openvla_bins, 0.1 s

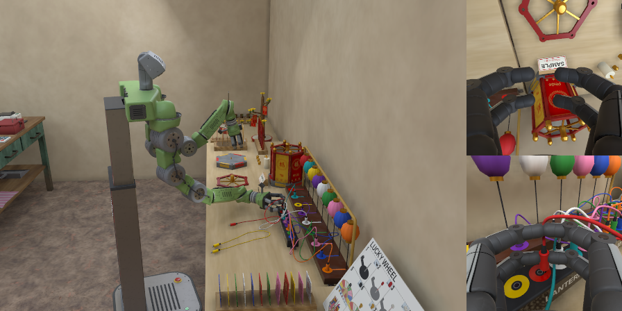R 251 240 2057, 85 15 -51, -53 31 -79, 0, tips 18 -6 130, 18 5 131, -18 10 128, -18 -11 128. L 34 -50 2418, 27 85 44, 2 -47 88, 21, tips 19 18 131, 18 -18 131, -18 -19 131, -18 19 131. Base. Camera 1019, 0 -94 -34

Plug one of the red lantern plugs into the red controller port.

127 128 127 128 128 128 0 128 128 128 128 128 128 128 128 128 128 128 128 128 128 128 128 128 128 42 128 128 128 128 128 128 128 128 128 128 128 128 128 128 128
